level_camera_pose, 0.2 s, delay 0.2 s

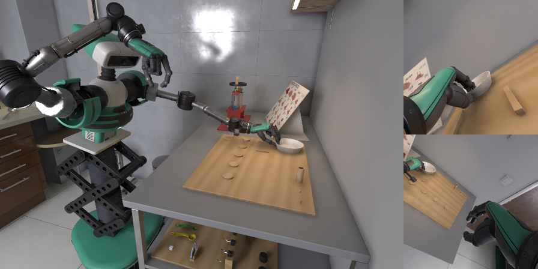R -140 96 725, 5 100 -2, 95 -6 -30, 27, tips 14 26 124, 24 68 125, 7 68 125, -10 40 66, -22 39 60. L 358 413 1009, 67 71 -22, -67 71 22, 2, tips 15 -37 124, 24 -53 126, 6 -54 125, -10 -40 65, -21 -39 59. Base. Camera 447, 0 35 94, 100 0 0
R465524431505600498595494470027t500500500i500500500m500500500r500500500l500500500 L590603502567571478433571522002t500500500i500500500m500500500r500500500l500500500 B500500500

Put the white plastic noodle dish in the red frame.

Rt500501500 L590602502567571478433571522000t502483494i498508497m499507496r500500496l501499496
